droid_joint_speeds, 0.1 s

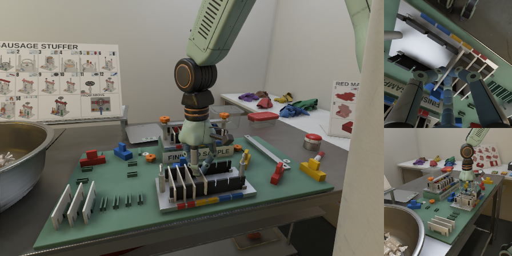R joints -14 13 127 -8 34 -65, 346 75 936, -1 -5 -100, 9 99 -5, 2, tips 0 -11 147, 7 4 146, -7 4 146. Torso joints 275. Base. Camera -62 267 1225, 86 -36 -35, -38 -92 2

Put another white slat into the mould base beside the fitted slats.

[0.00, 0.05, 0.01, -0.01, -0.06, 0.01, 1.00, 0.000, 0.000, 0.000, 0.000, 0.000, 0.000, 0.000, 0.000, 0.000, 0.000, 0.000, 0.000, 0.00]
